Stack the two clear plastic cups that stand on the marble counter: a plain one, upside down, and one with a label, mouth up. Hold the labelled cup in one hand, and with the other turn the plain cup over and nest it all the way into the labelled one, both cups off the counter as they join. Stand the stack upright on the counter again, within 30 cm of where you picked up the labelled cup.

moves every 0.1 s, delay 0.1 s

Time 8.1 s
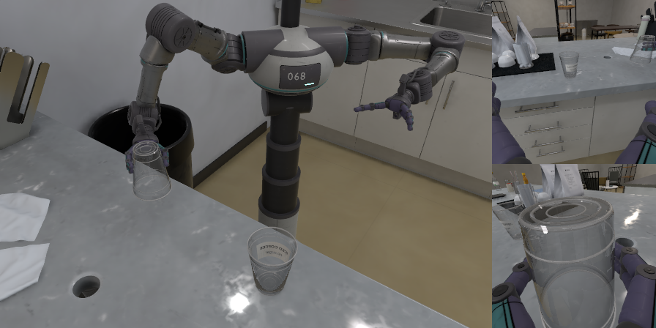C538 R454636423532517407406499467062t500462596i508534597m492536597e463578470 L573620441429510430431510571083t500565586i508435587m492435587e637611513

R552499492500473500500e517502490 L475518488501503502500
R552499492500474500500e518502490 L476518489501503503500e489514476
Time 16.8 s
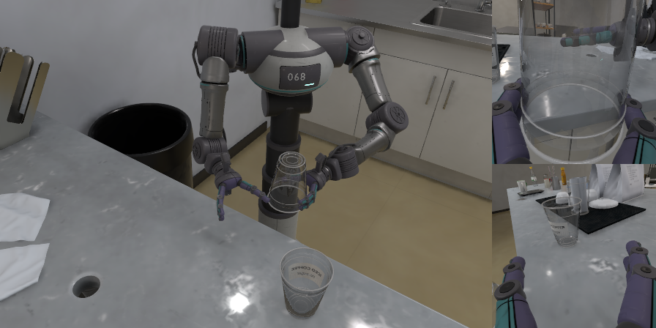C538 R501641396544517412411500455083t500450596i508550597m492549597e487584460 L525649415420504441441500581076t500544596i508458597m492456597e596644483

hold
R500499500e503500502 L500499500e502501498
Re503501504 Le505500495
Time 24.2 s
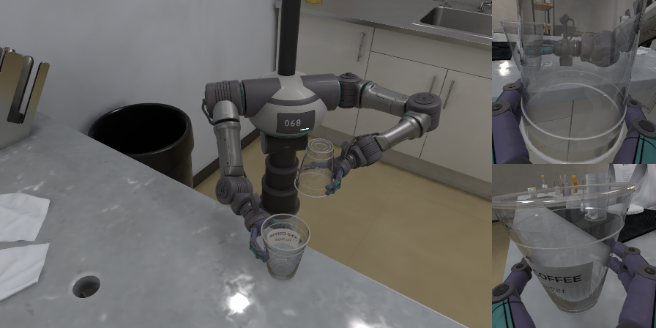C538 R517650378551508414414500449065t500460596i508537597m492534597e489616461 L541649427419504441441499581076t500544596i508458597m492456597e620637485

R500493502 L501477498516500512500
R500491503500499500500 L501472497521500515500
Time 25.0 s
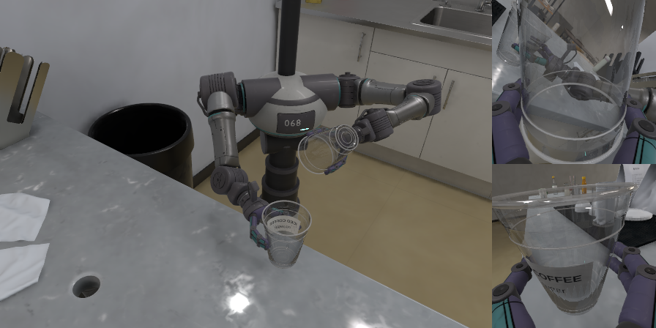C538 R518644382560508420420500440065t500460596i508537597m492534597e485612464 L541625423417504444459428556076t500544596i508458597m492456597e616627485

R501494511500489500500 L496472494528499520500e490491496
R501495512500488500500 L495474494527500519500
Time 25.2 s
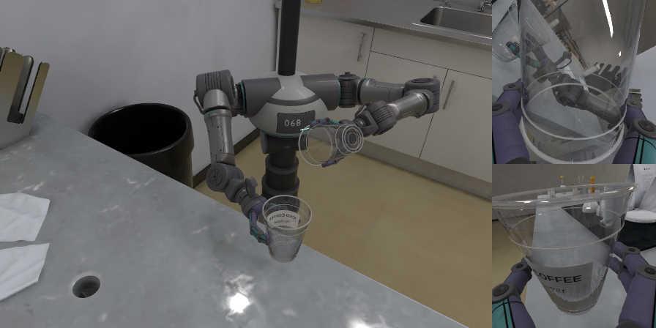C538 R518643384564508424423500436065t500460596i508537597m492534597e484611464 L540620422417502444468416544076t500545596i508458597m492456597e615625485

R501496513500487500500 L495476493527500519500
R501496513500487500500 L494477493527500520500e488495494
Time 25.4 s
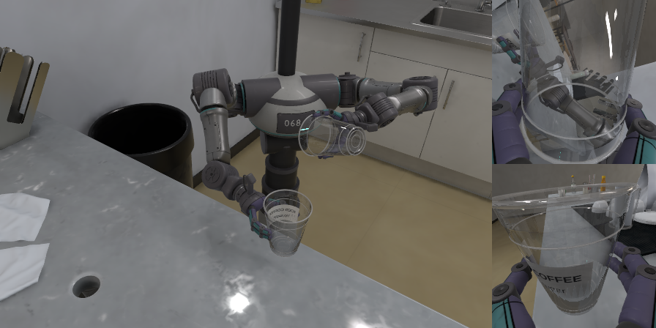C538 R518642387572508431431500428065t500460596i508537597m492534597e481611465 L539613420417502445484404522076t500545596i508458597m492456597e612623484

R501496513500487500500 L493479494527500520500e488497493
R501497513500487500500 L493481493527500519500e487496493
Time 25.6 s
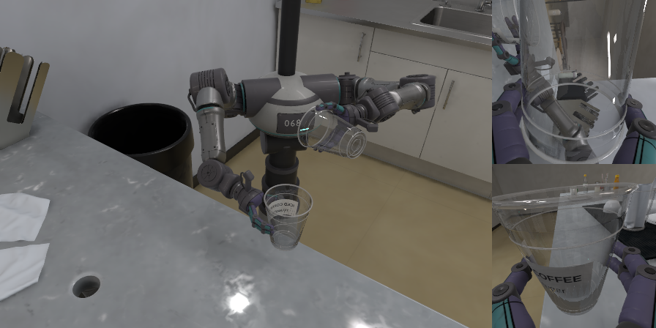C538 R518641390579508439438500421065t500460596i508537597m492534597e480611465 L538608419417500445498400502076t500545596i508458597m492456597e609622482

R501498514500488500500 L493482493527500519500e486495494
R501498515500488500500 L492484494527500519500e485496494
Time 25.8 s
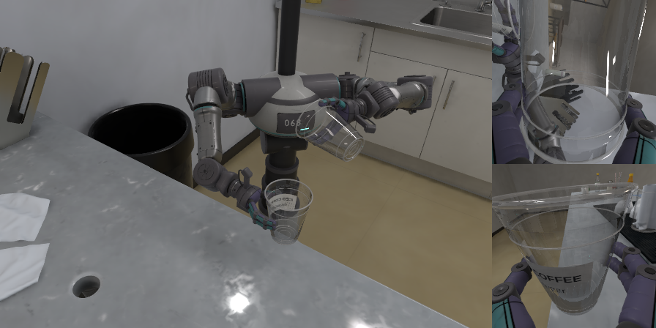C538 R519640393584508446446500416065t500460596i508537597m492534597e479611465 L536604417417499445512402483077t500545596i508458597m492456597e606621481

R502498515500488500500 L491486494527500520500e485495495
R502498514500489500500 L490487494527500520500e485495495
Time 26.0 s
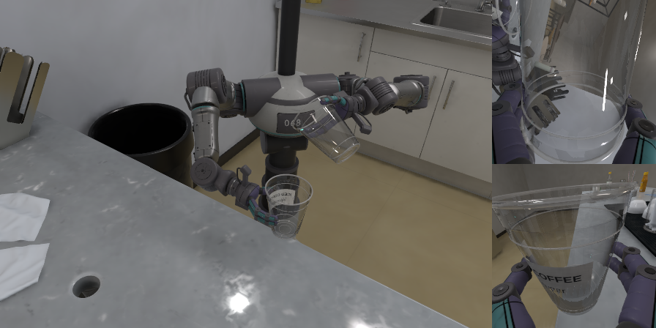C538 R519640395587508452452500412065t500460596i508537597m492534597e479611465 L535602416417499445522408468077t500545596i508458597m492456597e605621480

R502498514500491500500 L490489494527500519500e485495495
R501499514500492500500 L490492494527500519500e485497495
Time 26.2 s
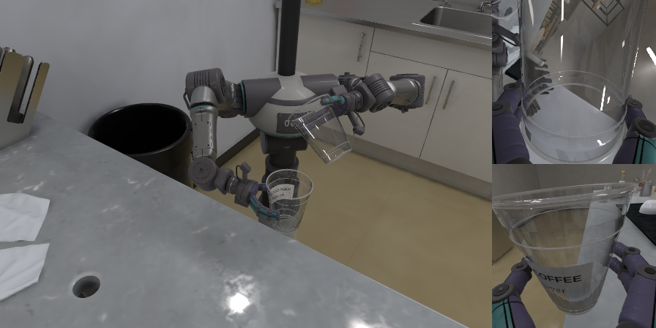C538 R519640398591508459459500409065t500460596i508537597m492534597e479611465 L533599415417497444535420451077t500545596i508458597m492456597e602620479

R501499514500493500500 L489494494527500519500e485498495
R502499513500495500500 L489496494527500519500e486499496
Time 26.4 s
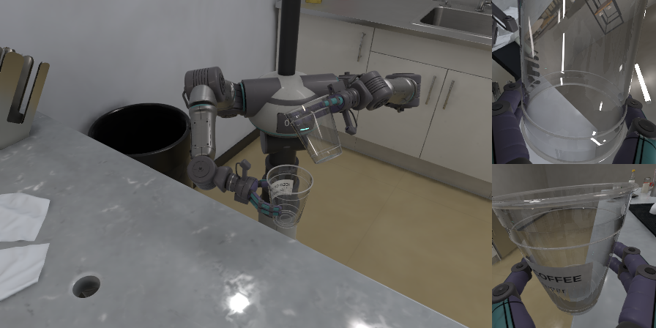C538 R520640402594509466466500406065t500460596i508537597m492534597e478610466 L530597413418496444548442434077t500545596i508458597m492456597e597619478

R502499512500497500500 L490499494525500517500
R502500510500498500500 L492500495522500516500
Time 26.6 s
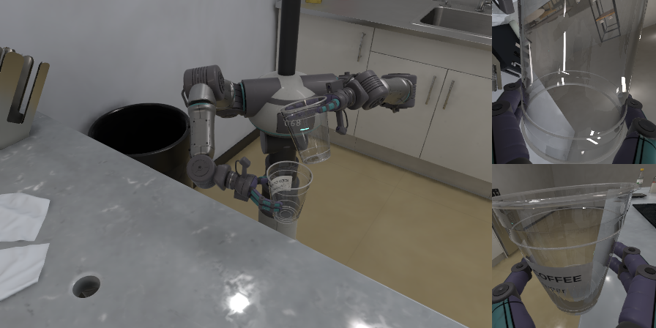C538 R520639405595509469469500405065t500460596i508537597m492534597e477609467 L528596412418496443554463425077t500545596i508458597m492456597e594619477

R501500508 L492501496519500514500
R501500506 L493502496516500511500
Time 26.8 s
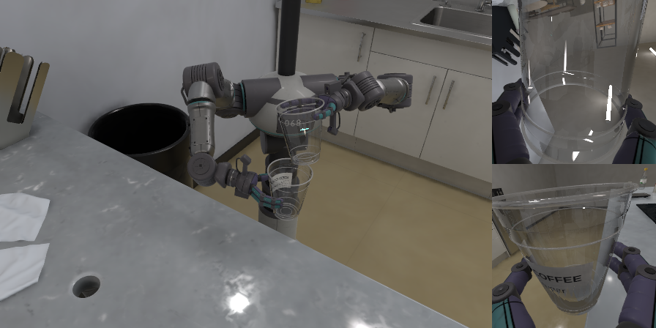C538 R520639407595509470470500405065t500460596i508537597m492534597e477608468 L526597411418496442557481420077t500545596i508458597m492456597e592618477

R501500504 L494503496511500508500e493505496
L495504496507500505500
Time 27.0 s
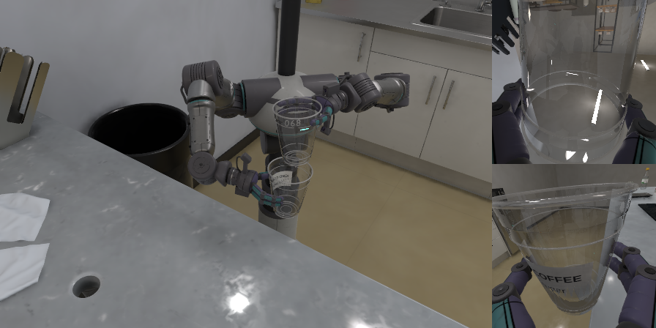C538 R521640408595509470470500405065t500460596i508537597m492534597e477607468 L525597410419496442558494419077t500545596i508458597m492456597e591619476

R500499500 L497503497
hold
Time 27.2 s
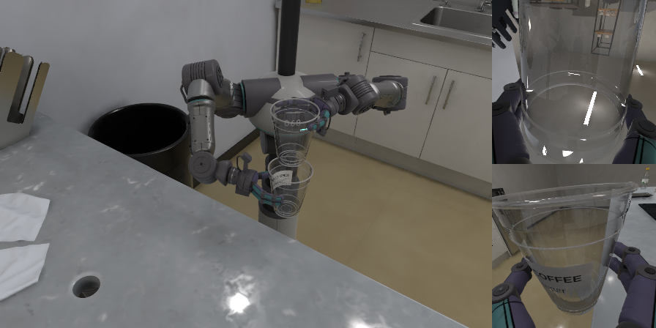C538 R521640408595509470470500405065t500460596i508537597m492534597e477607468 L524598409419496442558499419077t500545596i508458597m492456597e590620475

L500500501500500500500
hold
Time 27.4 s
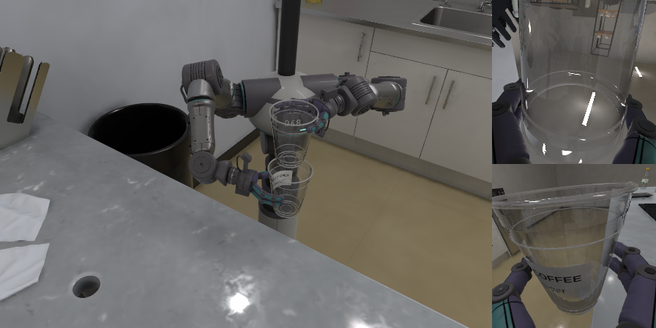C538 R521639408595509470470500405065t500460596i508537597m492534597e477607468 L524598409419496442558499419077t500545596i508458597m492456597e590620475

hold
L500508500
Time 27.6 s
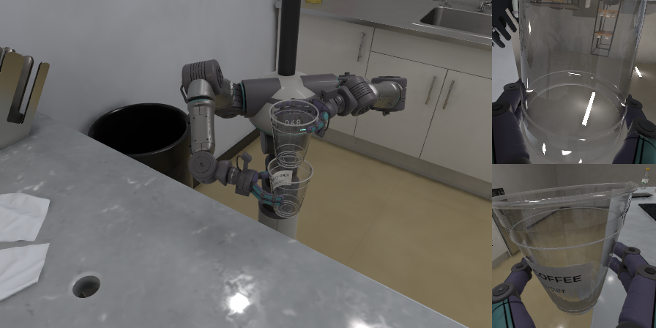C538 R521639408595509470470500405065t500460596i508537597m492534597e477607468 L524598409419496442558500419077t500545596i508458597m492456597e590620475

Rt500503500i500497500m500497500 L501517500499500501500t500497501i500502501m500503501
Rm500498500 L502523500498500501500i500501501
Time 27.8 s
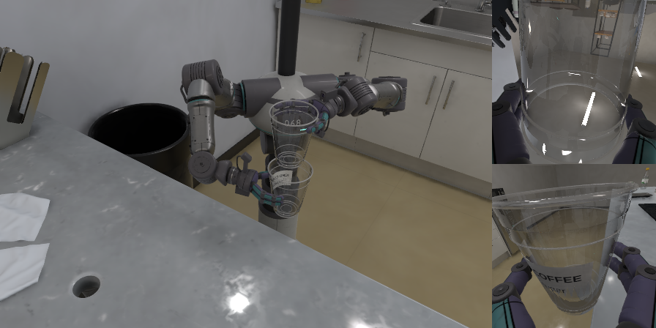C538 R521639408595509470470500405065t500460596i508537597m492534597e477607468 L523601409419496442558500419077t500545596i508458597m492456597e591621475

Rt500502500i500498500 L502525500t500498501m500502501
Rm500499500 L502525500498500500500
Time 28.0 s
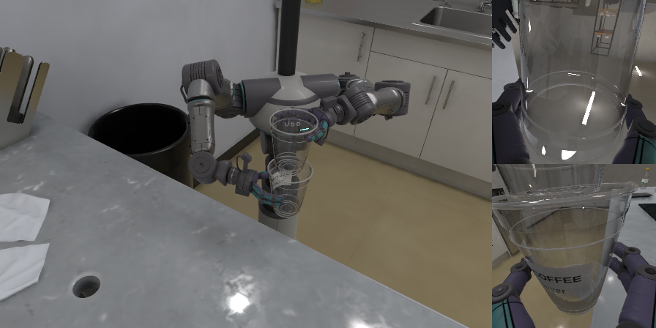C538 R521639408595509470470500405065t500459596i508537597m492534597e477607468 L524604409419494442558499419077t500545596i508458597m492456597e593623475

L501525500t500498500
L500523499i500501500
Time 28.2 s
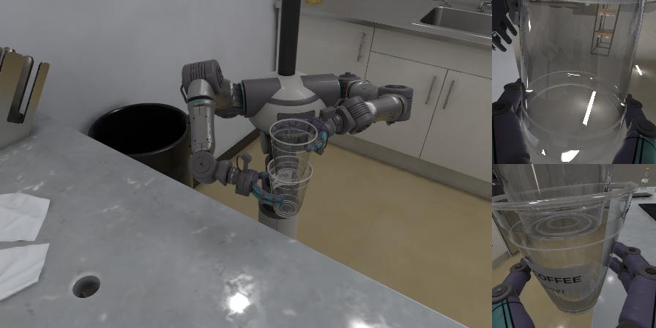C538 R521639408595509470470500405066t500459596i508537597m492535597e477607468 L524611409419493442558498419078t500545596i508457597m492456597e596628474

L499520499
L499516500
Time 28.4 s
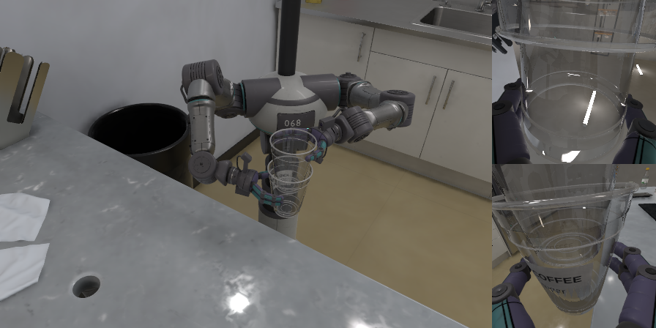C538 R521639408595509470470500405066t500459596i508537597m492535597e477607468 L524615408419493442558498419078t500545596i508457597m492456597e596629473

Ri500499500 L500513500m500502500
L499511500
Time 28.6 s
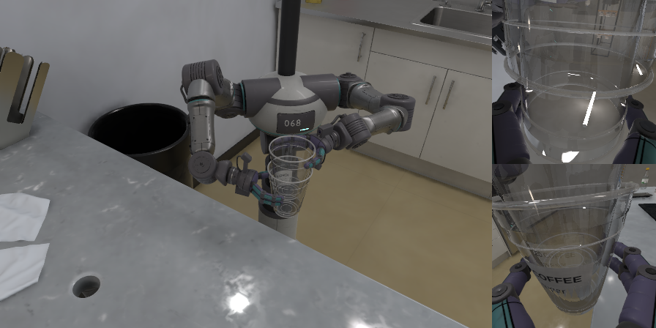C538 R521639408595509470470500405066t500459596i508537597m492535597e477607468 L524619408419493442558498419078t500545596i508457597m492456597e597632473

L499508500t500499500
Li500501500m500501500
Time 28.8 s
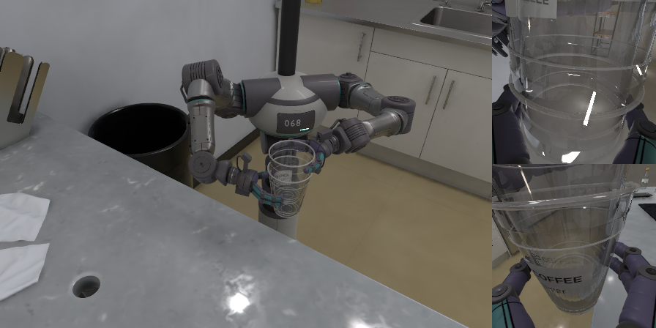C538 R521639408595509470470500405066t500459596i508538596m492535597e477607468 L524621408419493442558498419078t500545596i508457597m492456597e597633473

Lt500501500i500499500m500500501
Lm500499500
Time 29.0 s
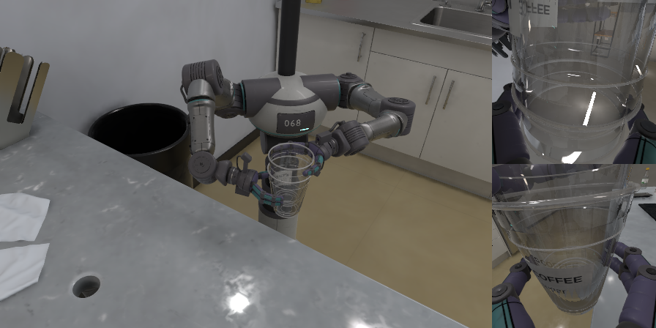C538 R521639408595509470470500405066t500459596i508538596m492535597e477607468 L524622408419493442558498419078t500546595i508457597m492456596e597634473

Lt500501500i500498500m500499500
L500500500t500501500m500499500
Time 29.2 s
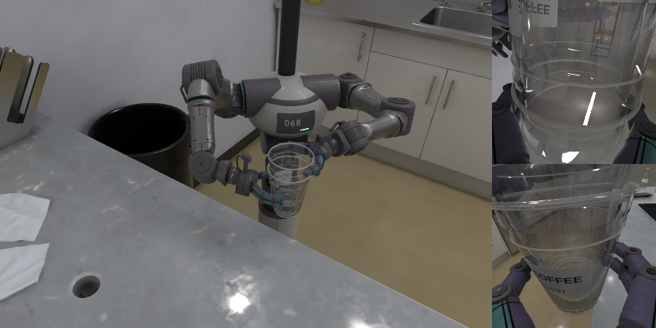C538 R521639408595509470470500405066t500459596i508538596m492535597e477607468 L524622408419493442558498419080t500547595i508456597m492455597e597634473

Lt500503500i500497500m500497500
Lt500506499i500494499m500493499
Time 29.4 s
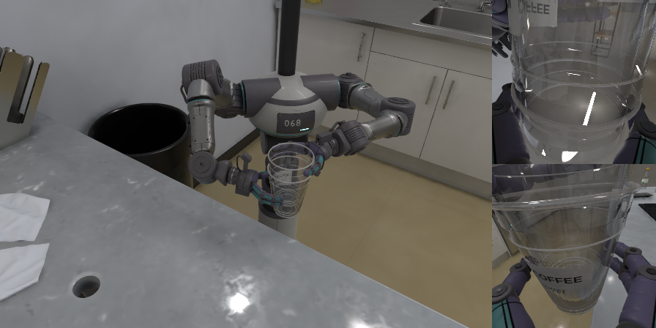C538 R521639408595509470470500405066t500459596i508538596m492535597e477607468 L524622408419494442558498419082t500547595i508455597m492454597e597634473

Lt500507497i500492497m500492497
Lt500505498m500495498
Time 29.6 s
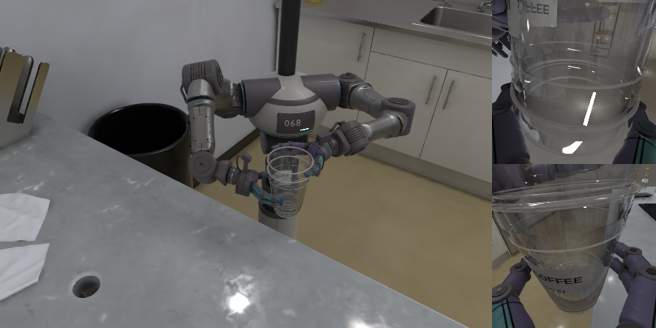C538 R521639408595509470470500405066t500459596i508538596m492535597e477607468 L524622408419494442558498419083t500550595i508453597m492451596e597634473

Li500496498
hold
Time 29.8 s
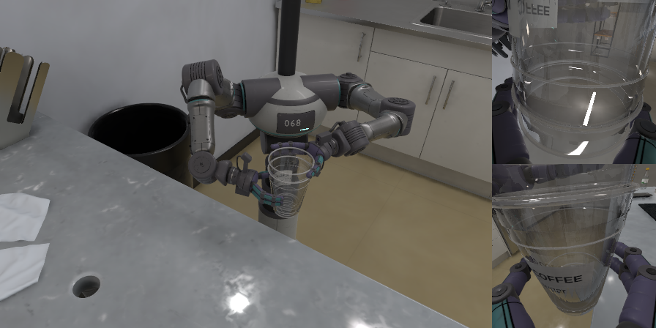C538 R521639408595509470470500405066t500459596i508538596m492535597e477607468 L524622408419494442558498419083t500555593i508448595m492446594e597634473

hold
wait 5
Ri500497501m500497500 L508500506t500501499i500498499m500498499
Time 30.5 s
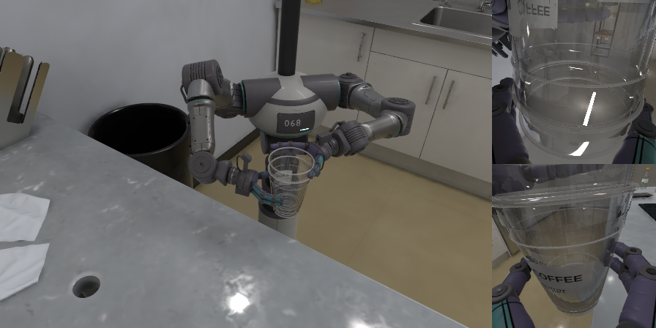C538 R521639408595509470470500405066t500459596i508538596m492535597e477607468 L524622408419494442558498419083t500555593i508446594m492446594e597634473

R499500500t500503501 L517499512t500505497i500494497m500495497
R497500496 L524499517t500508494i500491494m500492494
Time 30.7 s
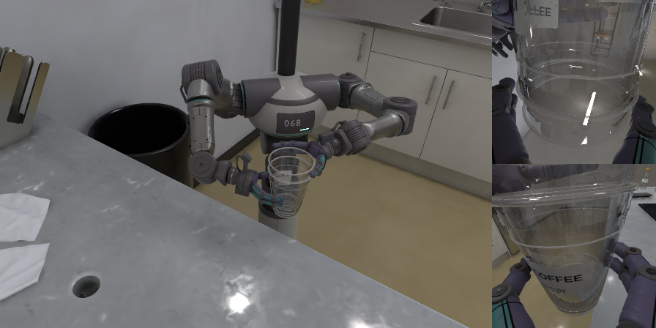C538 R520639408595508470470500405066t500459596i508538597m492535597e477607468 L526622410419494442558498419083t500556593i508445594m492445594e598634473

R494502491500502500500m500498500 L528499520t500507495
R488504485500507500500 L530498522m500495496
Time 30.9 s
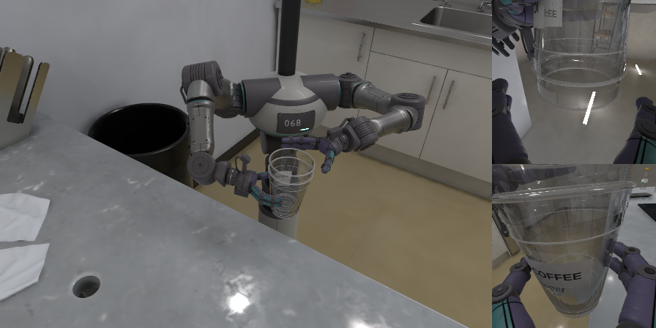C538 R519640406595509469469500405066t500459596i508537597m492535597e476608467 L533622415419493442558498419083t500562589i508439590m492440590e608632478

R484505480499512500500t500504500 L530497521
R483507479499515499500 L524496518
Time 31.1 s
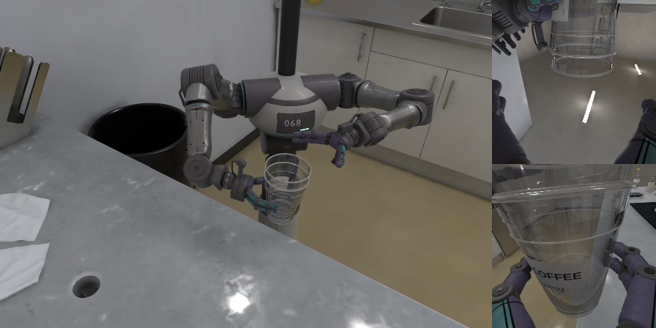C538 R517641403593508464464500407066t500459596i508537597m492535596e476609467 L538622418419493442559498419083t500563587i508438589m492438589e611631480

R485508481500516499500 L518497513
R486507483500516500500 L514497510
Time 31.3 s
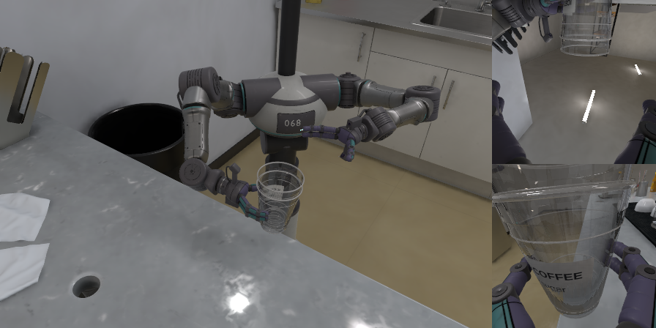C538 R513642398588507454453500411066t500459596i508537597m492535596e475611466 L543621421419494442558498419083t500563587i508437588m492437588e617631484

R488507485500515500500e501501498 L512497508
R490508486500513500500 L509496507
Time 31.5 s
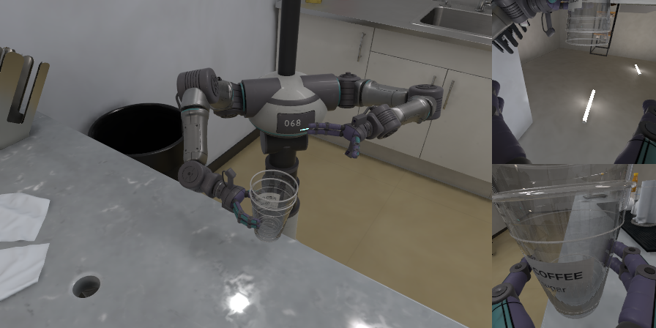C538 R510644394581508442441500419066t500459596i508537597m492535596e474611466 L546620424419493442558498419083t500564587i508437588m492437588e620631487

R491509487500512500500 L508496506
R491509488500510500500 L507496505
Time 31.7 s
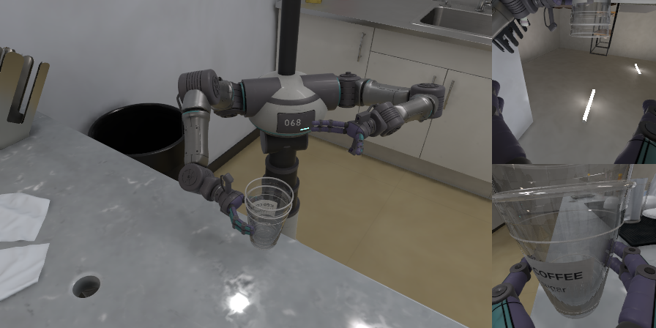C538 R508646391575508435434500424066t500459596i508537597m492535596e474612465 L548620425419494442558498419083t500564587i508437588m492437588e622631489

R492510489500508500500 L506496505
R493511491500505500500 L505495504
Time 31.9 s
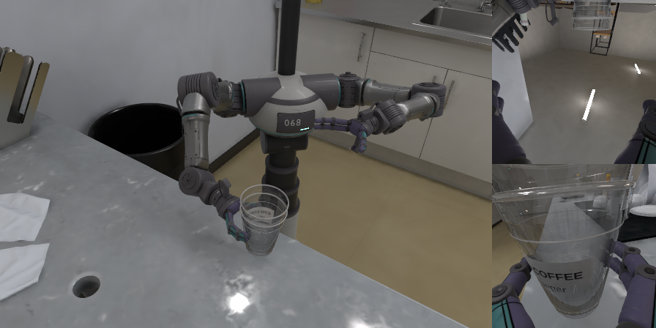C538 R506648388571508430430500429066t500459596i508537597m492535596e474614464 L549619426419493442558498419083t500564587i508437588m492437588e623631490

R495512494 L504495503
R497510496
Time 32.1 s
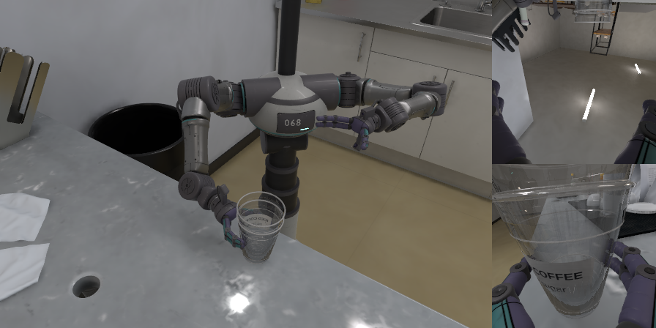C538 R505651387570508429429500430066t500459596i508537597m492535596e474616463 L550618427419494442558498419083t500564587i508437588m492437588e623631491

R499507498 L501498501
R499503500
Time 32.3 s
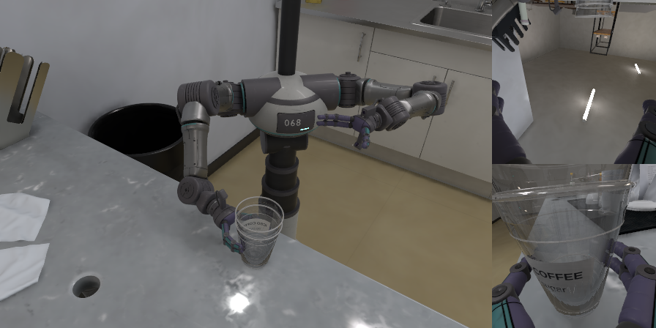C538 R505653386570508429429500430066t500459596i508537597m492535596e474617462 L550617427419494442558498419083t500564587i508437588m492437588e624631491

hold
R500500500
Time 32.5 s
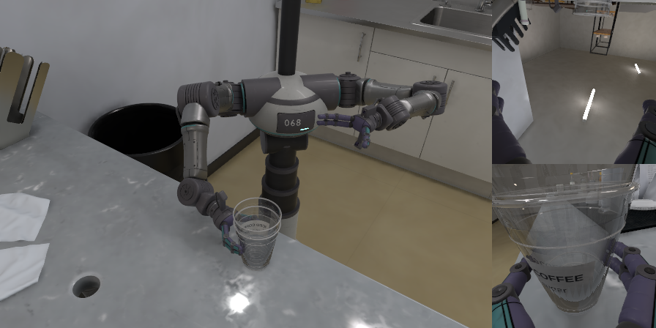C538 R504653386570508429429500430065t500459596i508537597m492535596e474618462 L550617427419494442558498419083t500564587i508437588m492437588e624630491

hold
Rt500502500i500498500
Rt500501500i500499500m500499500
Rt500499500i500501500m500501500
hold
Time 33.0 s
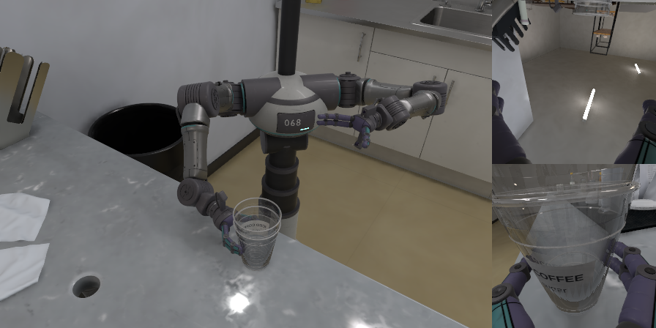C538 R504653386570508429429500430068t500458596i508539597m492536596e474618462 L550617427419493442558498419083t500564587i508437588m492437588e624630491

Rt500499500i500501500m500501500
Rt500499500i500501500m500502500
Rt500497500i500503500m500504500
Rt500497500i500504500m500507500
Rt500499500
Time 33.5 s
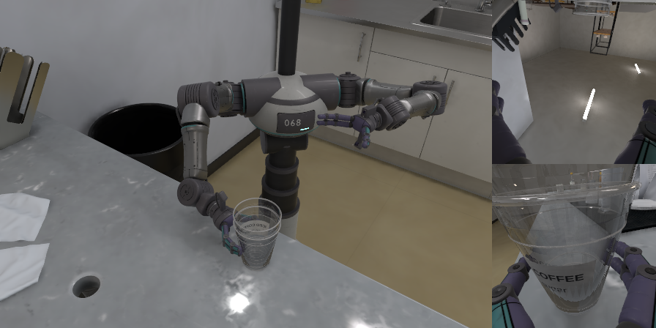C538 R504653386570508429429500430072t500456596i508540597m492538597e474618462 L550617427419493442558498419083t500564587i508437588m492437588e624630491

hold
hold
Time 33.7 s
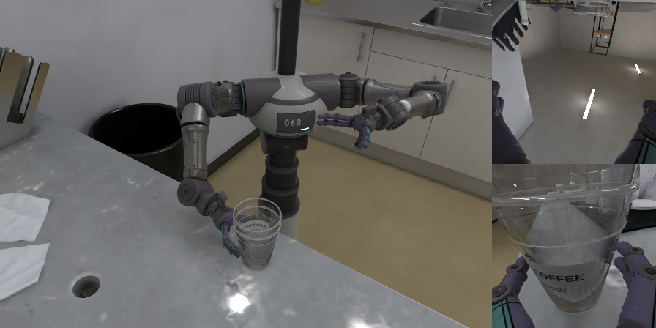C538 R504653386570508429429500430075t500455596i508542597m492542597e474618462 L550617427419493442558498419083t500564587i508437588m492437588e624630491

hold
R499500502i500501500
R494499507t500496501i500505500m500504501
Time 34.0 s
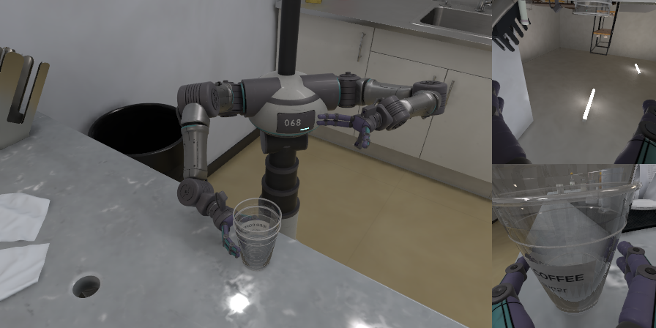C538 R504653386570508429429500430076t500456596i508543597m492543597e474618462 L550617427419493442558498419083t500564587i508437588m492437588e624630491

R487498513t500494500i500507499m500506500
R480497520t500495500i500505500m500505500
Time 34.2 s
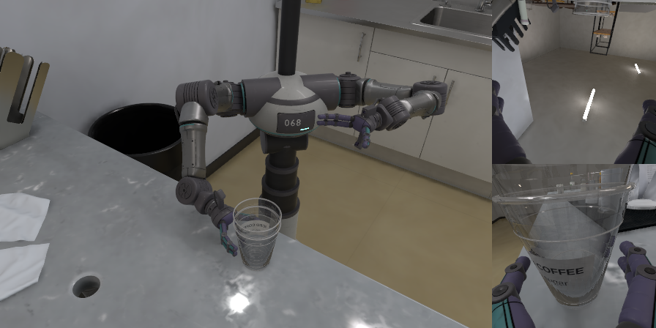C538 R502653389570508429429500430083t500452596i508547597m492547597e472616464 L550617427419493442558498419083t500564587i508437588m492437588e624630491

R476495525
R474492528e482484520
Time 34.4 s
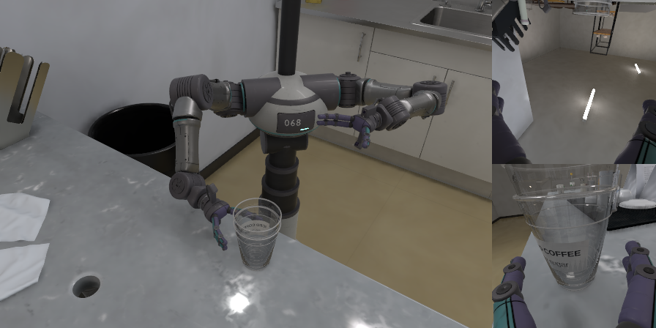C538 R497652394570508429429500430083t500450596i508550597m492549597e468613467 L550617427419493442558498419083t500564587i508437588m492437588e624630491

R475488528e484483522
R478483524e487483522
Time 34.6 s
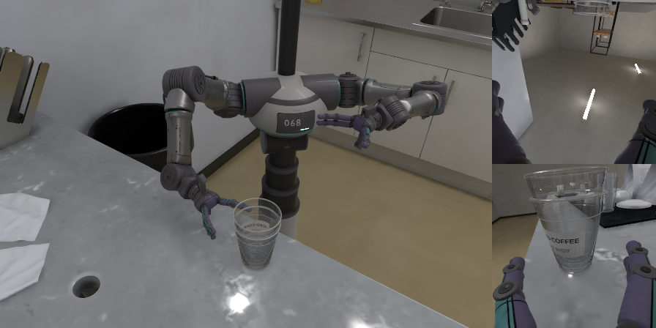C538 R491650400570508429429500430083t500450596i508550597m492549597e464609472 L550617427419493442558498419083t500564587i508437588m492437588e624631491

R481481519e490484521
R486481515e494487518
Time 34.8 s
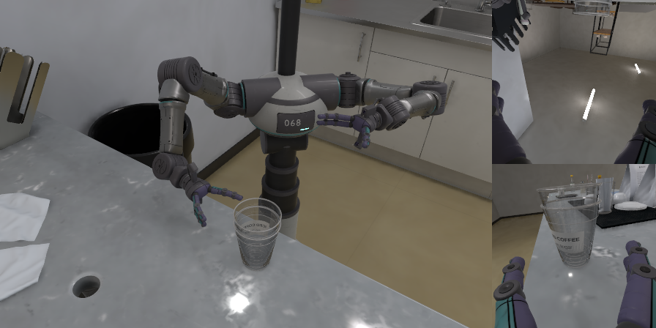C538 R488646403570508429429500430083t500450596i508549597m492549597e463607474 L550617427419493442558498419083t500564587i508437588m492437588e624631491

R490482510e498489514
R495488505
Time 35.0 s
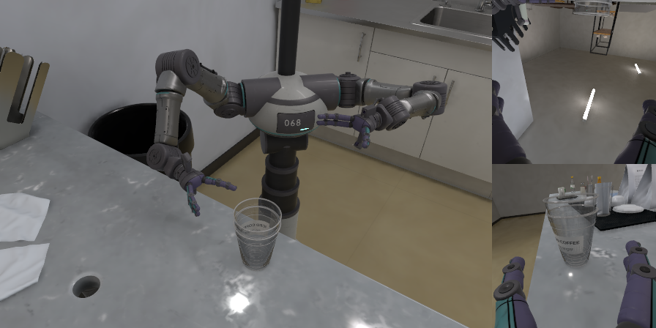C538 R485642406570508429429500430083t500450596i508549597m492549597e461603480 L550617427419493442558498419083t500564587i508437588m492437588e624631491

hold
hold
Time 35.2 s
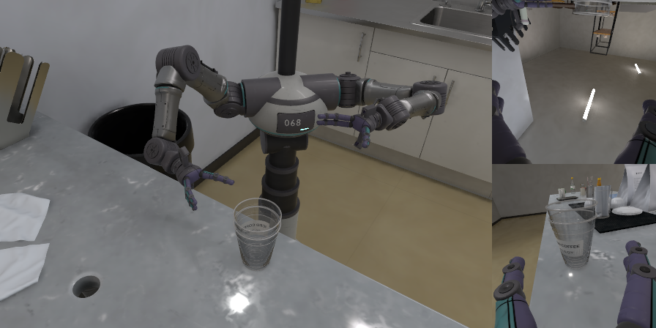C538 R484641407570508429429500430083t500450596i508549597m492549597e461603480 L550617427419493442558498419083t500564587i508437588m492437588e624630491

R500500500
hold
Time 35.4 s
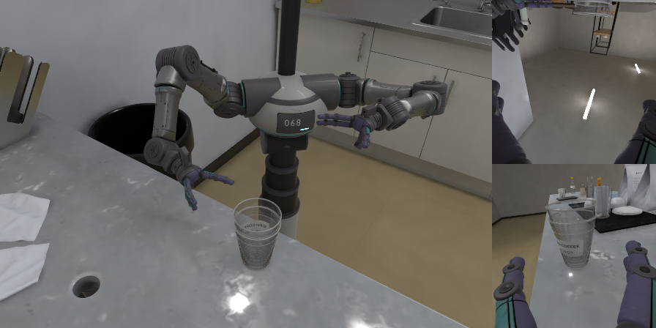C538 R484641407570508429429500430083t500450596i508549597m492549597e461603480 L550617427419493442558498419083t500564587i508437588m492437588e624630491

hold
hold
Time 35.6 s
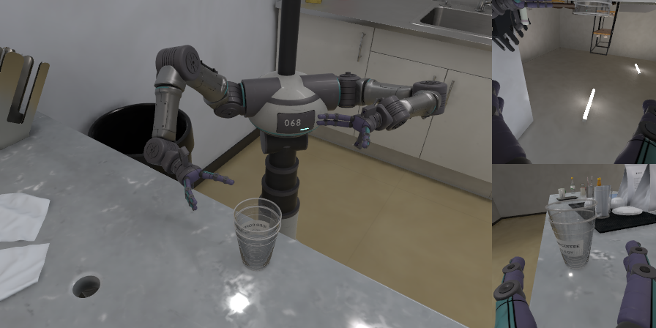C538 R484641407570508429429500430083t500450596i508549597m492549597e461603480 L550617427419493442558498419083t500564587i508437588m492437588e624630491

hold
hold
